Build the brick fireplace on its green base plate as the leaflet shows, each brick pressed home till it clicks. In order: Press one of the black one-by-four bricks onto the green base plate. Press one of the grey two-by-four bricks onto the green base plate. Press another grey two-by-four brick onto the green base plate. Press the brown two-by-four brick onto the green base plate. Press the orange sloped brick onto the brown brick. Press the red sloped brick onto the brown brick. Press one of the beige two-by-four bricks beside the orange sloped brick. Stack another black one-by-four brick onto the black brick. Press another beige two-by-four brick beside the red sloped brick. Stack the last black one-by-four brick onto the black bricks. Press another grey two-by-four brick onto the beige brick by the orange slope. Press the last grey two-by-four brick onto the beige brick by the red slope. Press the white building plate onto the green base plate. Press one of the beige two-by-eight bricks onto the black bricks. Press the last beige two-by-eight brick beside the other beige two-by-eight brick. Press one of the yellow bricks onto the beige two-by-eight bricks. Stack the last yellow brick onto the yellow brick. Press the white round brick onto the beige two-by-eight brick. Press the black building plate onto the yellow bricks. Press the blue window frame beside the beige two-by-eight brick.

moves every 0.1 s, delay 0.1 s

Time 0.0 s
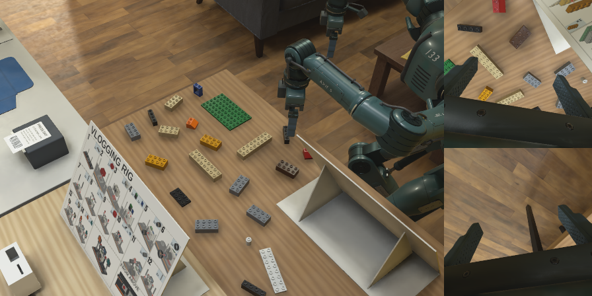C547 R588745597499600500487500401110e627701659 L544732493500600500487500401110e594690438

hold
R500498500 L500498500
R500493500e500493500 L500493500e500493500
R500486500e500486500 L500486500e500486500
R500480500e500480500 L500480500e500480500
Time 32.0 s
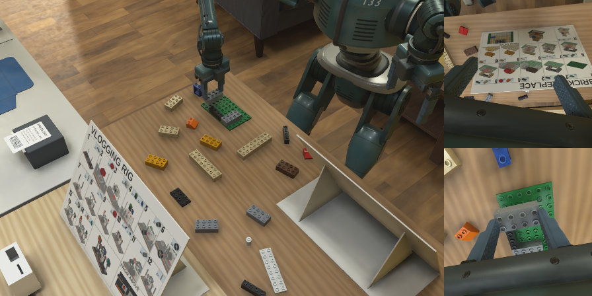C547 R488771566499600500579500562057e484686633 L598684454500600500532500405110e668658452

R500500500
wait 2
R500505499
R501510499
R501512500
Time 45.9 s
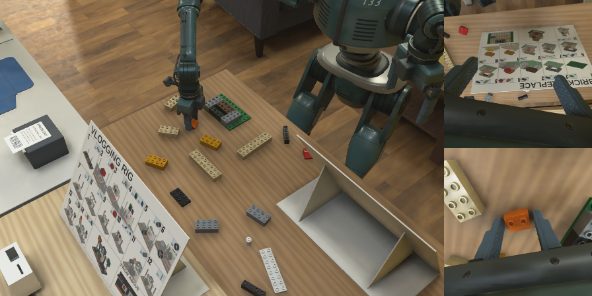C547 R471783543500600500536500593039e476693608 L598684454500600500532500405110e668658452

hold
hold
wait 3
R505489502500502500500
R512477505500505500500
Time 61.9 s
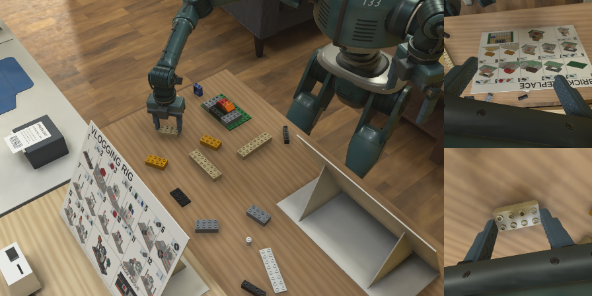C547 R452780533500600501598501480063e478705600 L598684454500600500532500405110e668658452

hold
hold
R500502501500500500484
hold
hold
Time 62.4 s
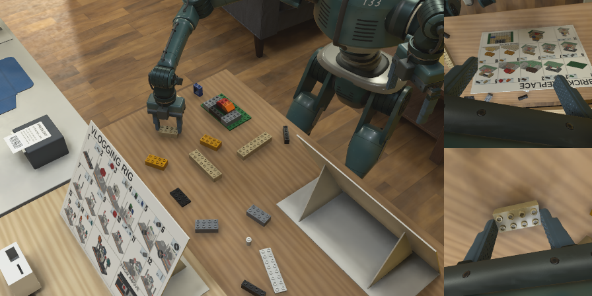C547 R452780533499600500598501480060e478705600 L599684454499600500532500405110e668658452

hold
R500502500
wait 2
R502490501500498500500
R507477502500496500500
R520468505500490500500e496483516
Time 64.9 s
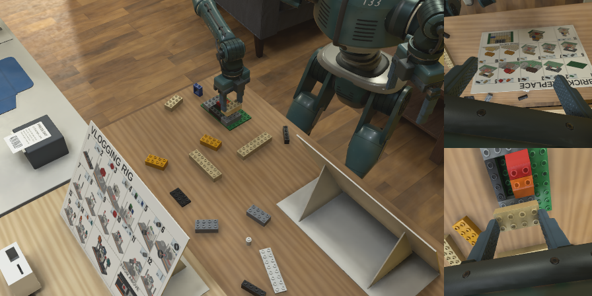C547 R503767546499600500578501562057e479700615 L598684454500600500532500405110e668658452

R500511501
R499510501
R500509501e500500497
R500508500
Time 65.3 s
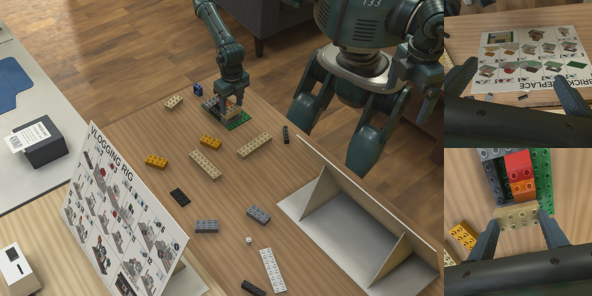C547 R503771547499600500579501562057e479701615 L598684454500600500532500405110e668658452

R500508499
R500510500
R500513500
R500519501
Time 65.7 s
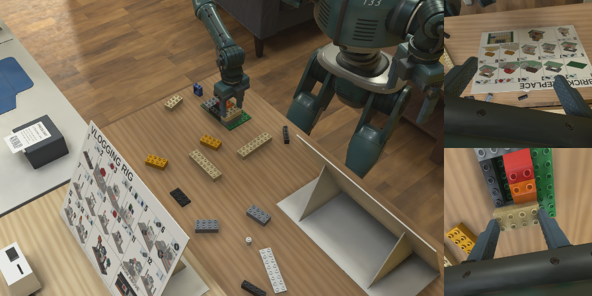C547 R503773547499600500578501562057e479701615 L599684454499600500532500405110e668658452

R500517501
R500517501500500500500
hold
hold
R500509501
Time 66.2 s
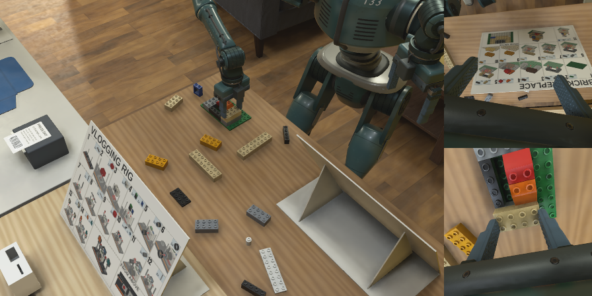C547 R503774547499600500578501562057e479702614 L599684455499600500532500405110e668658452

R500502501
R500500500
R500500500500500500510
R500500500500500500505
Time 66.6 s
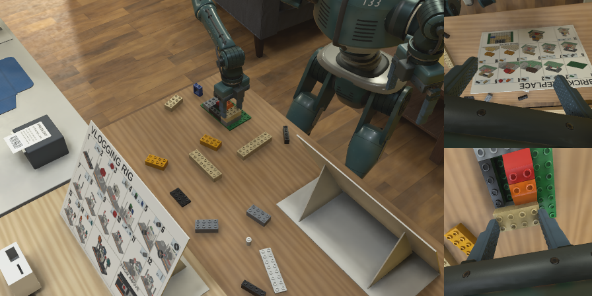C547 R503774547499600500578501562057e479702615 L598684454500600500532500405110e668658452

hold
hold
hold
R500499500
R501498500
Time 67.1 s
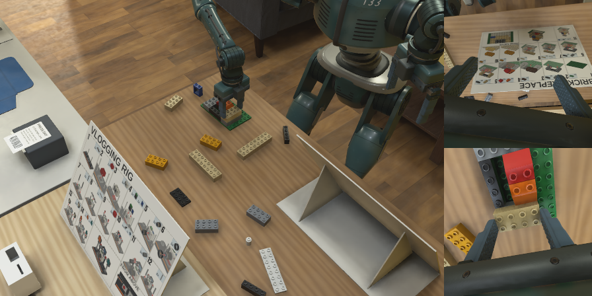C547 R503774547499600500578501562062e479702615 L598684454499600500532500405110e668658452

R505492498500501500500
R512487495500503500500
R527487489500509500500
R542490483500516500470
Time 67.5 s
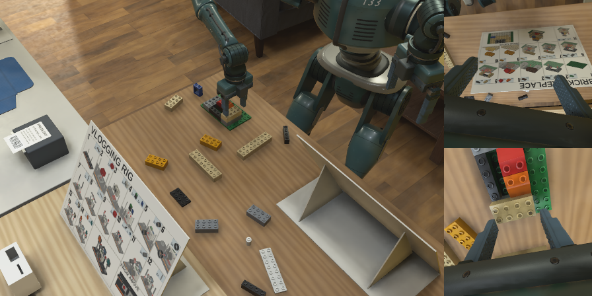C547 R507770545499600500581501559062e479702613 L598684454500600500532500405110e668658452

R551494479500524500500
R554496479500529500500
R554498479500531500500e514529449
R553500479500529500500
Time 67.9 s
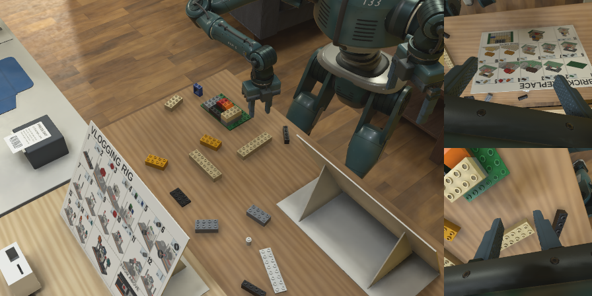C547 R528767536499600500596501527040e481712596 L598684454500600500532500405110e668658452

R547505481500522500500
R539510485499515499500
R523510491499508499500
R509508497
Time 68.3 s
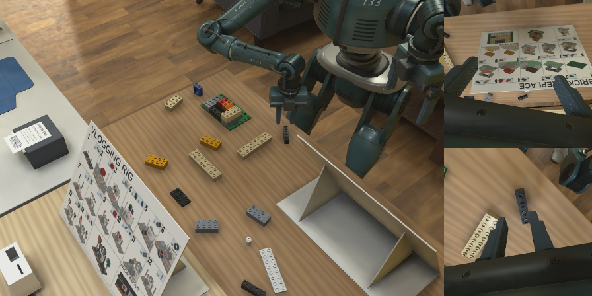C547 R546770529499600500600501498032e490723578 L599684454500600500532500405110e668658452

R501504499
hold
R500500500
hold
R500502500
R499509500500499500500
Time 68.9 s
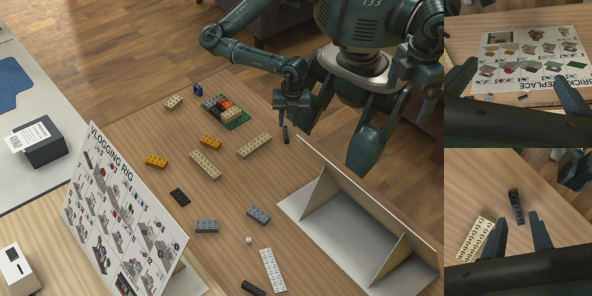C547 R547772528499600500600501497032e492725577 L598684454500600500532500405110e668658452

R499518500
R499523500500499500500
R500524500
R500517500
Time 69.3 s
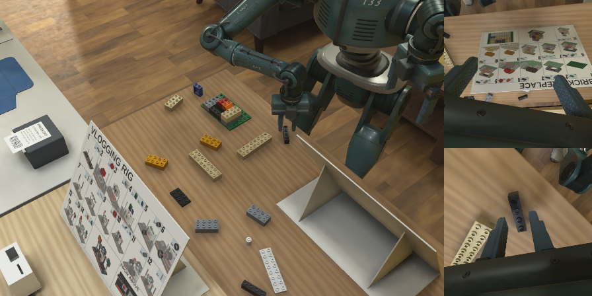C547 R547778528499600500600501498032e492727578 L598684454500600500532500405110e668658452

R500509500
R500504500
hold
hold
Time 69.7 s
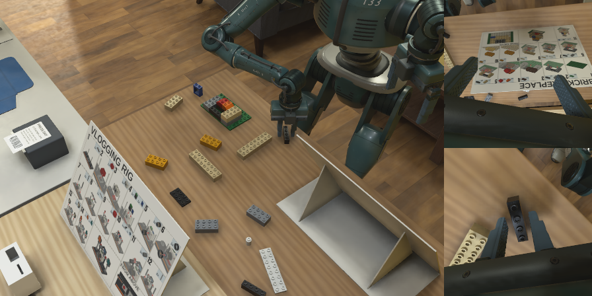C547 R547783528499600500600501499032e493728580 L598684454500600500532500405110e668658452

R500499500500500500476
hold
R500500500
hold
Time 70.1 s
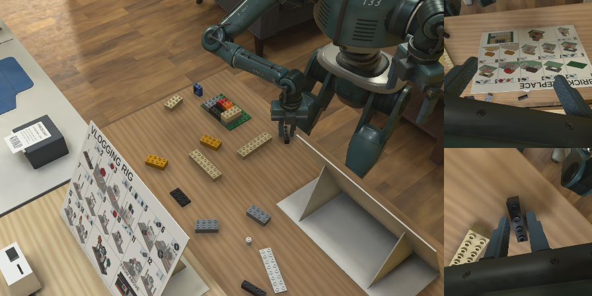C547 R547783528499600500600501499021e493728579 L598684454500600500532500405110e668658452

hold
hold
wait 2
R497486501500498500500
R490472504500496500500
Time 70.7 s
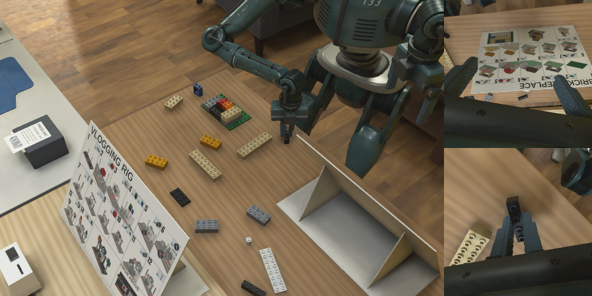C547 R547783528499600500600501499015e493728579 L598684454500600500532500405110e668658452

R474468510500492500500
R459472517501487500500
R448480522501482500500e472462542
R444489524500478500500e477460550
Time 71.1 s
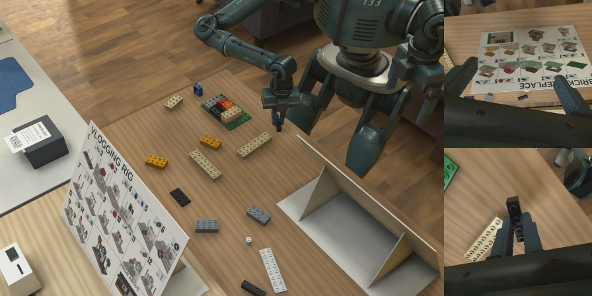C547 R537771533499600500599501511015e486719586 L599684454499600500532500405110e668658452

R442493524500475500500
R441494525500475500500
R440495525501478501500
R442498524500481501500
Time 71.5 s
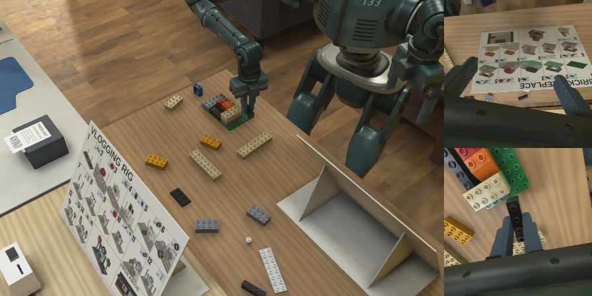C547 R513767543500600500590500543015e479703608 L598684454499600500532500405110e668658452

R452504520500486501500
R463510515500491501500
R479510509
R492506503
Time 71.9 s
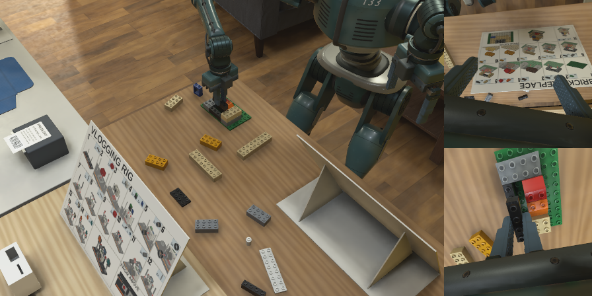C547 R492768552499600500579501561015e480695623 L598684454499600500532500405110e668658452

hold
hold
R501500500
hold
hold
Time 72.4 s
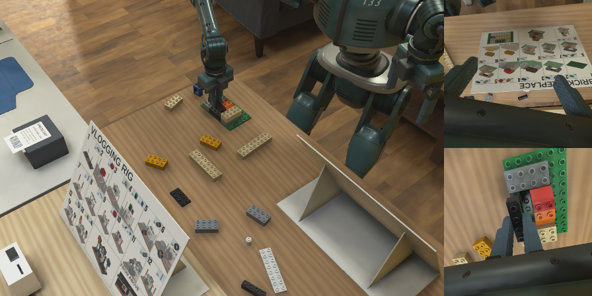C547 R490769553498600500578501562015e481695624 L598684454500600500532500405110e668658452

hold
R500505500499499499500
R501509500
R501510500
R501509499
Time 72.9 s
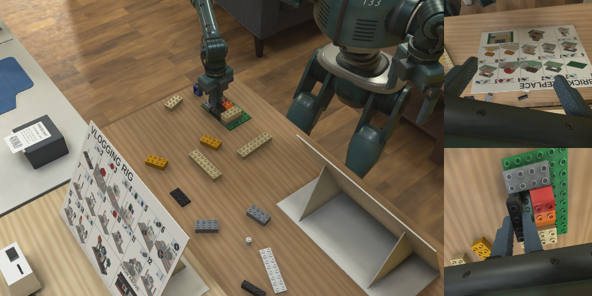C547 R491771553499600499578501563015e481695624 L598684454500600500532500405110e668658452

R500509499
R500508499
R500508500
R500509500
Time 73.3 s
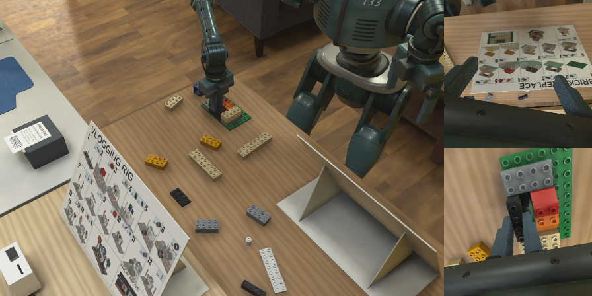C547 R491775552499600499578501563015e481697623 L598684454500600500532500405110e668658452

R500510500
R500511500
R500511501
hold
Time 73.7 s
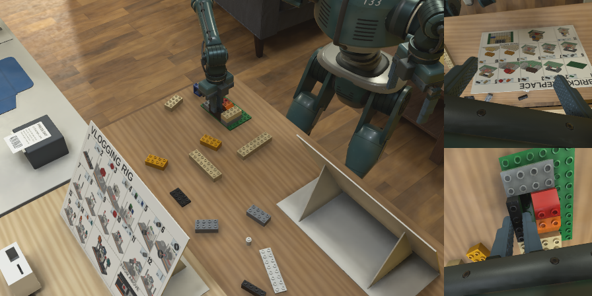C547 R491776552499600499578501563015e481698622 L599684454499600500532500405110e668658452

hold
R500506501
R500502500
R500501500
R500501500500500500510
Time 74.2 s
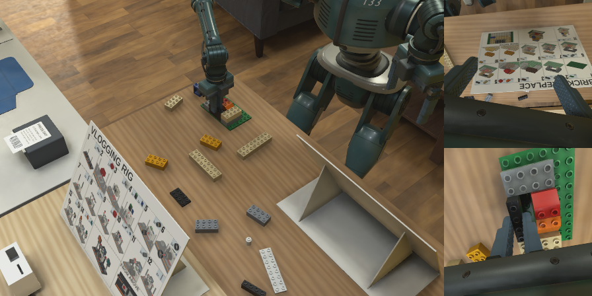C547 R491776552499600499578501563015e481698622 L599684454500600500532500405110e668658452

R500501500500500500507
hold
hold
hold
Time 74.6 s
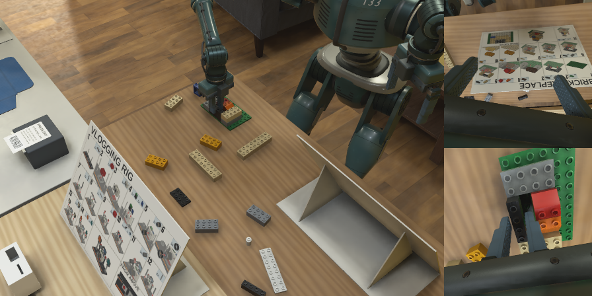C547 R491776552499600499578501563022e481698622 L598684454500600500532500405110e668658452

R500499500
R500497500
R499489501
R495482502
R483480507500498500500
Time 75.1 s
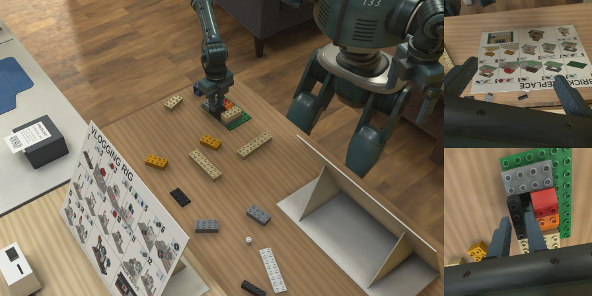C547 R491773553499600499578501563022e481697623 L598684454500600500532500405110e668658452

R470483513500495500500
R459487518500492500500
R453490520501488500540
R450493521501487500500
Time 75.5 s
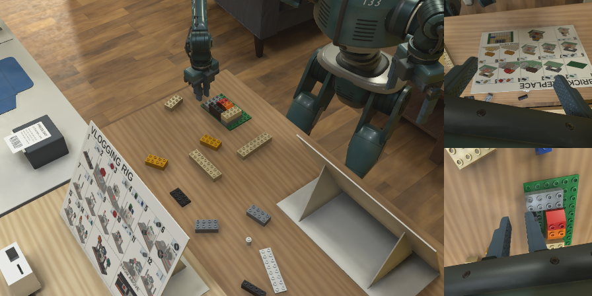C547 R477766559499600499572501569023e482691629 L598684454500600500532500405110e668658452

R451496521501487500500
R457502520500490500500
R465506516500493501500
R479508509
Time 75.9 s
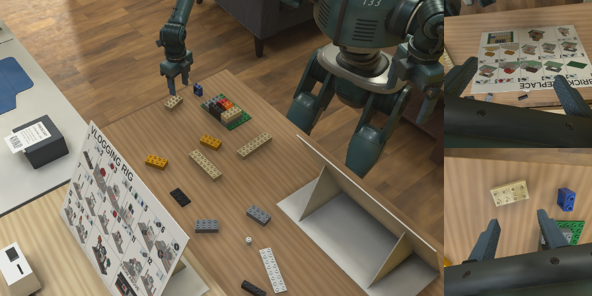C547 R458766568500600500560500580059e484688633 L598684454499600500532500405110e668658452

R491507503
hold
R500502500
hold
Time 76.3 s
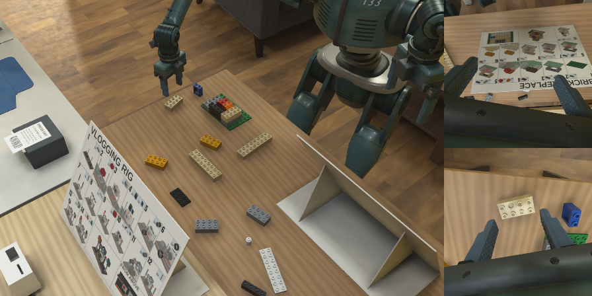C547 R454768569499600500558500581062e484689633 L598684454500600500532500405110e668658452

hold
R500509498
R500519497
R500526497e496507490
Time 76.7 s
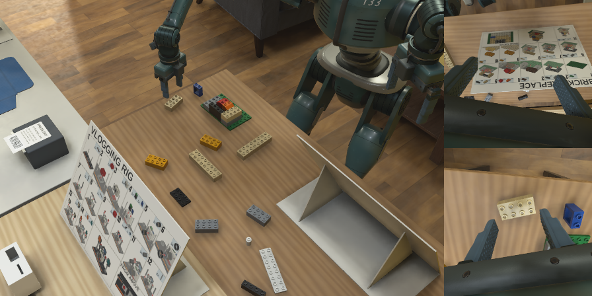C547 R454771569499600500558500581062e483689632 L599684454499600500532500405110e668658452

R500526499e496506490
R500518499
R500510500
hold
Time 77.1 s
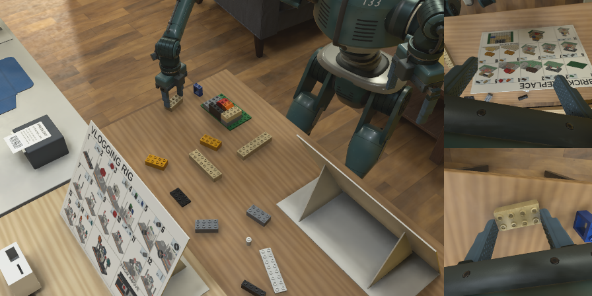C547 R454780568499600500558500581062e482692629 L598684454500600500532500405110e668658452

hold
R500501501500500500485
hold
R500502500
